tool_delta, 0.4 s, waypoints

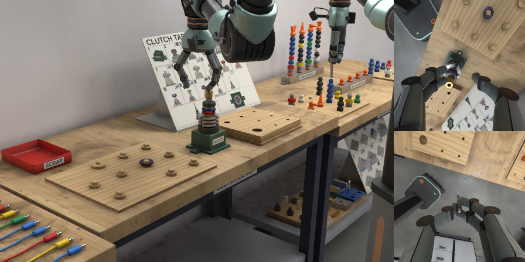R 399 334 1617, 0 100 1, 37 -1 93, 0, tips 0 -8 145, 12 8 147, -12 0 145. L 7 377 1470, 0 100 0, -97 0 25, 45, tips 0 32 145, 12 -31 147, -12 -31 147. Base. Camera 567, 0 33 94, 100 -1 0

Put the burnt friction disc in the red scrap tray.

R500499499t500507497i500491496m500498499 L613566595500500472501t500500500i500500500m500500500
